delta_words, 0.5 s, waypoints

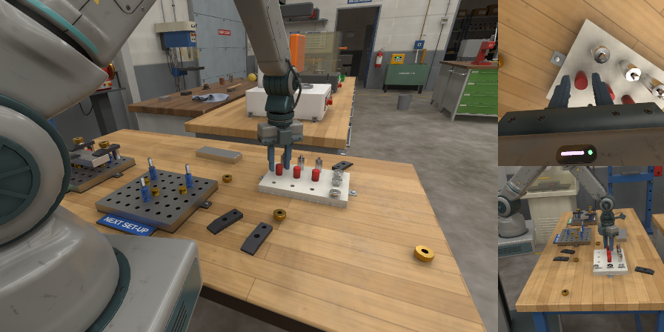R 76 293 602, 1 100 0, 98 -1 22, 33. Base. Camera 342, -1 44 90, 100 3 0

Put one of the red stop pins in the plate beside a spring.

R up 1 close 33 B500500500
